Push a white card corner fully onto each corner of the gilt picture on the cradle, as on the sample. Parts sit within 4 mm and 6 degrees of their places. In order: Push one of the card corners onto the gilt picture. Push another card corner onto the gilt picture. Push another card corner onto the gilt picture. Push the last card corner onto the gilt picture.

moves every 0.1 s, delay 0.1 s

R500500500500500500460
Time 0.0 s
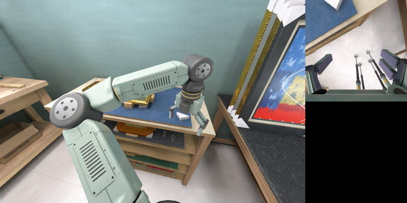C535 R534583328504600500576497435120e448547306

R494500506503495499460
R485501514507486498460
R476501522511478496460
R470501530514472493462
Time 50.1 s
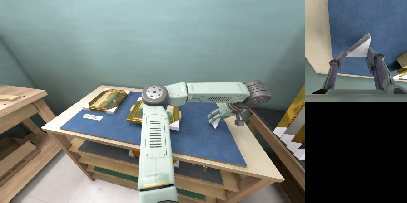C535 R591601356498591540400500495057e502553331

hold
hold
R496485499500499499500
R489470499500497498500
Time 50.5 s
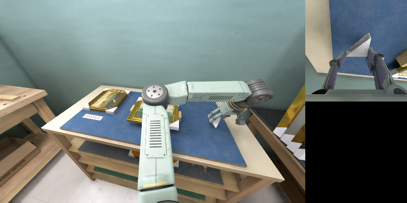C535 R590598356498592540400500494057e501551331

R471470499500493496500
R453480499500488494500
R441490500499486492500
R438495500499485491500
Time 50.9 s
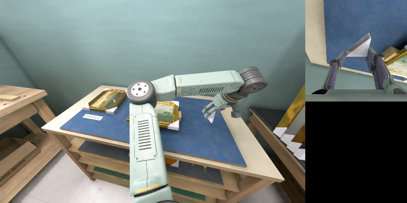C535 R572589356500592540403509479057e483548327

R440498500499485492500e442512483
R439499500498485493500e443515479
R440499500498485493500e448515476
R439499500498484494500
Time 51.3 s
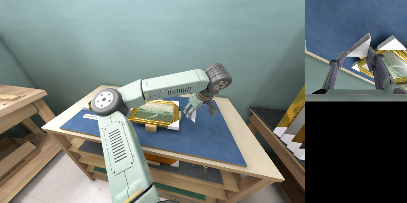C535 R547587356503592539411520459057e459554318

R438499500497484496500e454505467
R439500500496484497500e459493460
R438500500496483499500e463494460
R438501499495484500500e471501466
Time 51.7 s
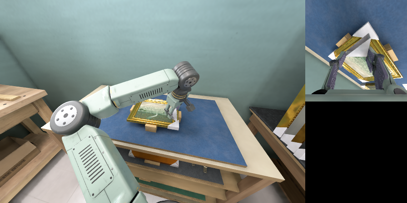C535 R520587356499594535425522438057e440554302

R440501499495484502500
R439502500495483503500e480491466
R438502500495482505500e485481464
R439502500496482507500e490484470
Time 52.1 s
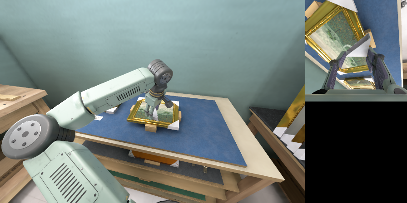C535 R493588356488596526442515420057e431551287

R439502499496482508500
R439503499496483508500
R440503500497483509500
R442505500498483510500
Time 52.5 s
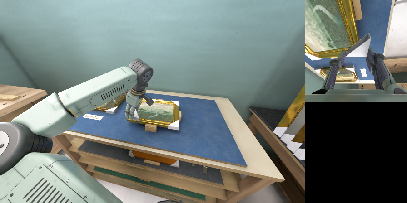C535 R467589355471595516464504407057e428548278

R456513501499486508500
R472522503499491506500
R488526504499495504500
R499523504500498502500
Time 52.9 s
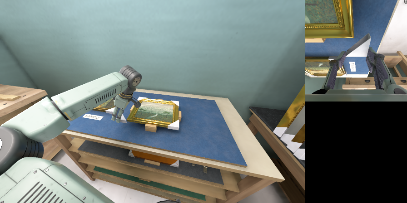C535 R453597356461592508479500402057e427549277

R502513502
R501504501
hold
R501500500
hold
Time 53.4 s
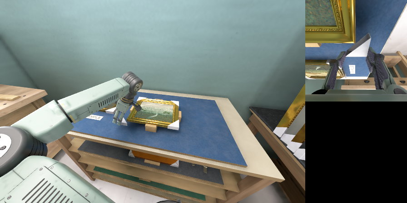C535 R454600357460591509479500402057e426551277

hold
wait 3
R502499501
R504499502
R507499504
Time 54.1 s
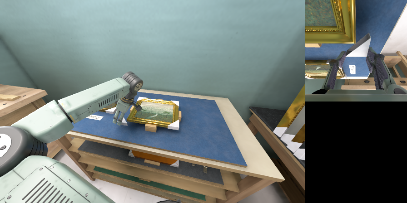C535 R454600357461591509479500402057e427550278

R508500505
R510500507
R511500508
R511500507
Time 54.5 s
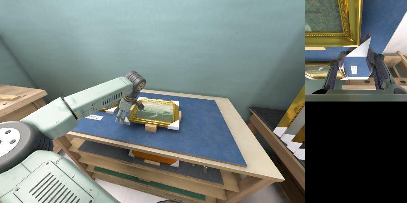C535 R458600360460591509479500402057e429550283

R510500506
hold
hold
hold
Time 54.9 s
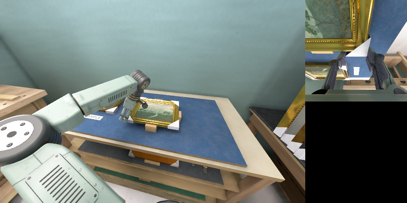C535 R461600362460591509479500402057e430550285

hold
R500500500500500500506
hold
hold
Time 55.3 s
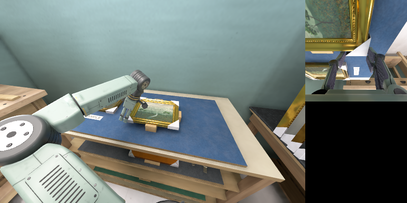C535 R461600362460591509479500402063e430550285

hold
R499500500
R491500502
R483500502
R485503495
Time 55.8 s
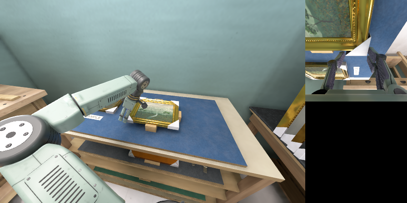C535 R459600362460591509479500402063e429550283

R493505488500500500465
R501503490
R507501496
R511500499
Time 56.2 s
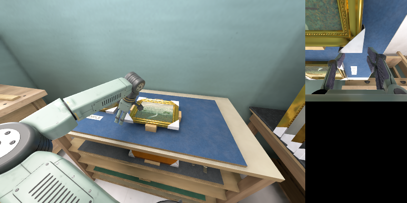C535 R457601359461591509479500402057e428550281

R512500499
R510500501
R506500503
R504500503500500500497
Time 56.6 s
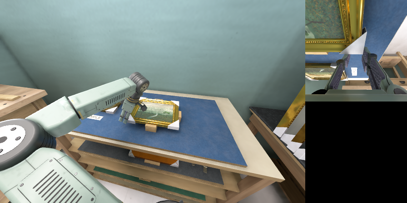C535 R461601359460591508479500402028e429550283

R503500501500500500505
R498499499
R494498496
R494498496
